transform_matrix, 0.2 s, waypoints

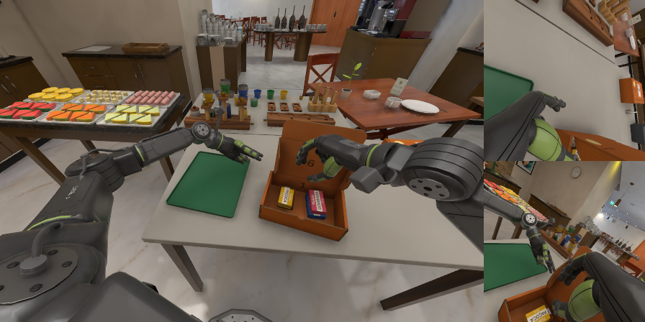R 441 21 1039, 14 37 -92, 65 66 37, 31, tips 15 24 125, 24 70 125, 7 70 126, -10 40 66, -21 39 60. L 573 193 915, -3 -98 -19, -72 -11 68, 94, tips 15 8 124, 23 -101 126, 6 -101 125, -10 -40 66, -21 -39 60. Base. Head 25 42. Camera 99 36 1340, 67 31 -67, 42 -91 0
right matrix: -0.742 0.655 0.144 0.441 0.655 0.661 0.366 0.021 0.144 0.366 -0.919 1.039; gripper: 0.031; thumb: 0.015 0.024 0.125; index: 0.024 0.070 0.125; middle: 0.007 0.070 0.126; ring: -0.010 0.040 0.066; little: -0.021 0.039 0.060
left matrix: 0.690 -0.723 -0.026 0.573 -0.156 -0.113 -0.981 0.193 0.707 0.681 -0.191 0.915; gripper: 0.094; thumb: 0.015 0.008 0.124; index: 0.023 -0.101 0.126; middle: 0.006 -0.101 0.125; ring: -0.010 -0.040 0.066; little: -0.021 -0.039 0.060
base: 0.000 0.000 0.000
head: 0.435 0.734

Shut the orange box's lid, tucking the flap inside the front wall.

right matrix: -0.640 0.747 0.177 0.443 0.740 0.538 0.404 0.036 0.206 0.390 -0.898 1.088; gripper: 0.032; thumb: 0.016 0.023 0.125; index: 0.024 0.070 0.126; little: -0.020 0.039 0.060
left matrix: 0.798 -0.602 -0.038 0.581 -0.125 -0.104 -0.987 0.185 0.590 0.792 -0.159 0.912; thumb: 0.015 0.007 0.124; middle: 0.006 -0.101 0.126; little: -0.021 -0.039 0.059
head: 0.432 0.734
